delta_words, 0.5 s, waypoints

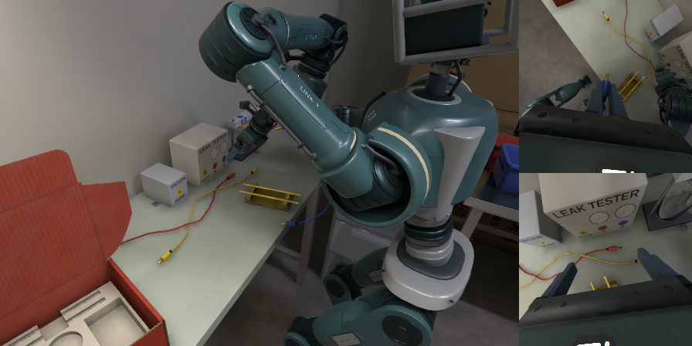R -48 533 958, -48 83 28, 50 -1 87, 110. L 77 315 712, -35 93 -9, -20 1 98, 13. Base. Camera 671, 2 54 84, 100 -3 0

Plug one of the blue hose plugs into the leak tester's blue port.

R right 0 L left 58 down 45 near 15 tipnear 2 ccw 12 tipleft 8 close 12
